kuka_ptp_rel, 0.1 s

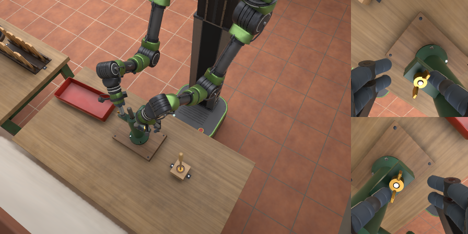R joints -3 24 108 -152 100 -34, 597 -141 1058, 0 0 -100, -65 -76 0, 45, tips 0 -31 145, 12 30 146, -12 30 146. L joints -15 29 99 25 -95 149, 616 34 1059, 0 0 -100, 57 -82 0, 45, tips 0 32 145, 12 -30 146, -12 -30 146. Torso joints 672. Base. Camera 930 396 2101, -37 -25 -89, -54 84 -1

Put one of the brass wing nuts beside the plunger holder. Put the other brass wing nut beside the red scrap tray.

R: PTP_REL {A1 -0.20, A2 0.62, A3 -1.17, A4 -0.60, A5 -0.26, A6 -0.34}
R: GRIP(45.0)
L: PTP_REL {A1 -0.69, A2 0.43, A3 -0.72, A4 -0.69, A5 -0.32, A6 0.43}
L: GRIP(45.5)
